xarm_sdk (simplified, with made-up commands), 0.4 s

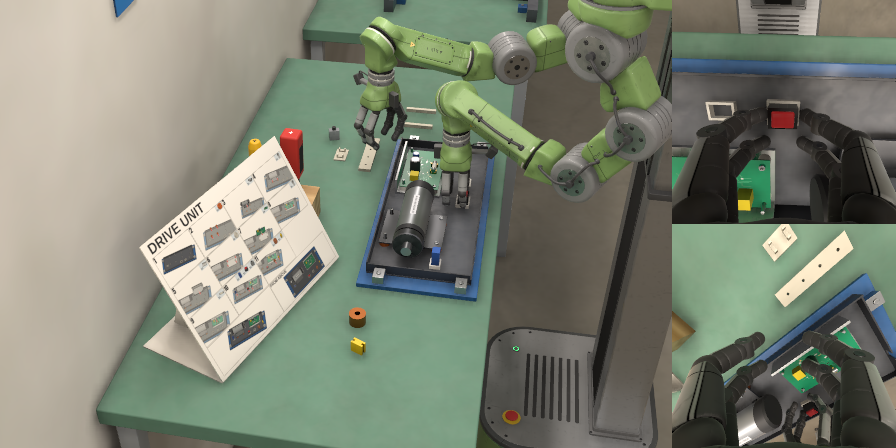R 528 -36 120, 0 0 -100, -63 -78 0, 41, tips 19 -28 147, 18 29 147, -18 29 146, -18 -29 146. L 337 51 37, -6 -2 -100, 0 100 -2, 34, tips 18 25 146, 18 -25 147, -18 -24 146, -18 23 146. Base. Camera 247 1752 1246, 17 -78 -61, -98 -20 -2
right.set_servo_cartesian([528.4, -35.5, 120.3, 179.9, -0.1, -38.8])
right.set_gripper_position(277)
right.move_thumb(18.7, -28.5, 146.5)
right.move_index(18.4, 28.6, 146.7)
right.move_middle(-18.4, 28.6, 146.3)
right.move_ring(-18.4, -28.6, 146.3)
left.set_servo_cartesian([336.7, 50.9, 37.4, -178.9, -3.3, 179.9])
left.set_gripper_position(231)
left.move_thumb(18.1, 24.8, 146.5)
left.move_index(18.4, -25.5, 146.6)
left.move_middle(-18.4, -23.7, 145.8)
left.move_ring(-18.4, 23.4, 146.0)
base.move(0.0, 0.0, 0.0)

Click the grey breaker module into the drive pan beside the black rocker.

right.set_servo_cartesian([538.2, -45.0, 127.0, 180.1, 0.7, -46.9])
right.set_gripper_position(197)
right.move_thumb(18.7, -21.8, 146.5)
right.move_index(18.4, 22.2, 146.7)
right.move_middle(-18.4, 22.4, 146.3)
right.move_ring(-18.4, -22.5, 146.3)
left.set_servo_cartesian([338.5, 52.2, 59.1, -178.4, -3.2, 180.9])
left.set_gripper_position(227)
left.move_thumb(18.1, 24.6, 145.9)
left.move_index(18.4, -25.5, 146.1)
left.move_middle(-18.4, -24.6, 146.0)
left.move_ring(-18.4, 24.4, 146.3)
base.move(0.1, 0.0, 0.0)
